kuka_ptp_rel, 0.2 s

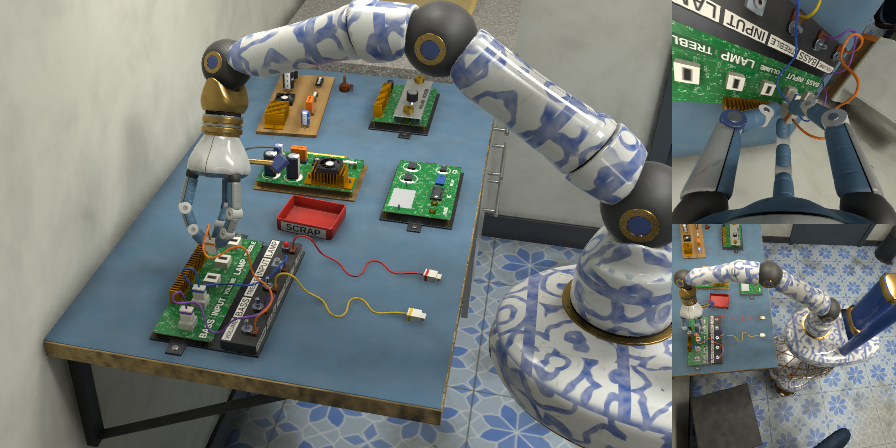R joints 12 53 5 59 25 75 -102, 650 18 97, -2 47 -88, 8 88 47, 13, tips 0 -12 147, 14 7 147, -14 7 147. Torso joints 533. Base. Camera 234 990 830, 19 -80 -56, -97 -23 1

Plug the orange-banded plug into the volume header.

PTP_REL {A1 2.40, A2 2.53, A3 2.39, A4 0.70, A5 1.65, A6 -2.71, A7 -6.55}
GRIP(14.5)
SET_index({index_x -1.0, index_y 0.0, index_z 0.0})
SET_middle({middle_x 1.0, middle_y 0.0, middle_z 0.0})
